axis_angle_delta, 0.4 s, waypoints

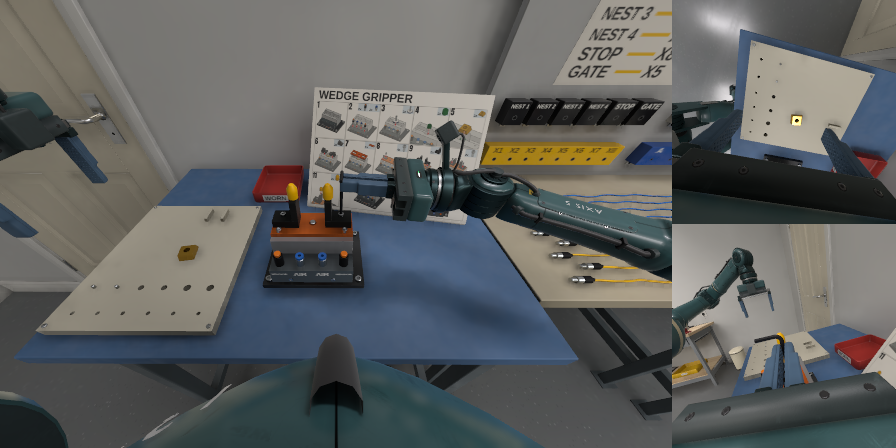R 424 -19 1048, 14 99 0, 99 -14 1, 5. L 367 385 1059, 1 0 -100, 100 1 1, 110. Base. Head 0 43. Camera 112 0 1247, 73 0 -68, 0 -100 0

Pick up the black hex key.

right position: 0.0 0.0 -0.2; rotation: -0.40 0.44 0.80 0.8; gripper: 2.7
left position: 0.0 0.0 0.0
base: 0.0 0.0 0.0
